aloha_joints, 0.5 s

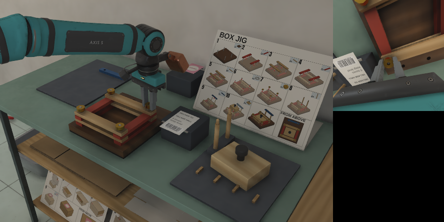R joints 22 2 104 0 74 -6, 625 -224 98, 0 1 -100, 27 96 0, 25. Base. Camera -252 -759 730, 74 40 -54, 47 -88 -1
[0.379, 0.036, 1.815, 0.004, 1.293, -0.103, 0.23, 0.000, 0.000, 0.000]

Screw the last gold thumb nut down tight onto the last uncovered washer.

[0.375, 0.037, 1.815, -0.006, 1.289, 1.071, 0.00, 0.000, 0.000, 0.000]
